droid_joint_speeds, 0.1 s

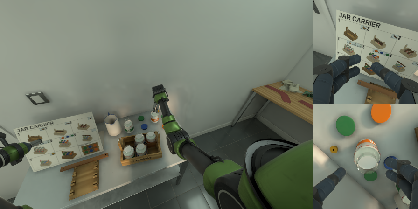R joints 3 44 68 -13 -73 -149, 777 -266 159, 7 11 -99, -85 53 0, 67, tips 0 -43 146, 12 41 146, -12 42 146. L joints 37 20 130 58 -106 89, 562 418 330, 74 20 -64, 26 -97 0, 18, tips 0 18 145, 12 -17 147, -12 -17 147. Torso joints 634. Base. Head -20 41. Camera 115 -28 808, 71 -26 -66, -34 -94 0

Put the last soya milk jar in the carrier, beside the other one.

[-0.01, -0.01, 0.00, -0.01, 0.01, 0.01, 0.46, 0.000, 0.000, 0.000, 0.000, 0.000, 0.000, 0.000, 0.000, 0.000, 0.00, 0.00, 0.00, 0.00, 0.00, 0.00, 0.86, 0.000, 0.000, 0.000, 0.000, 0.000, 0.000, 0.000, 0.000, 0.000, 0.000, 0.000, 0.000, 0.00, 0.00, 0.00]
